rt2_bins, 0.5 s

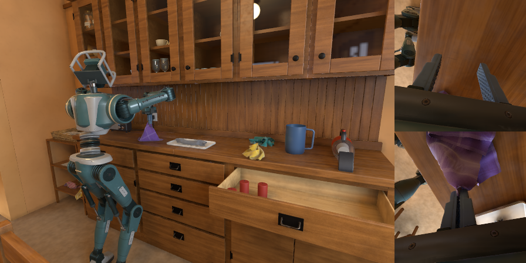R 424 -88 343, 0 0 -100, 99 -17 0, 2. L 421 234 319, 0 0 -100, 100 8 0, 56. Base. Camera -851 -1266 599, 85 50 -20, 50 -87 -3

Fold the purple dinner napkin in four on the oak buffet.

0 96 105 113 128 128 128 248 148 63 124 129 129 121 124 128 128 128
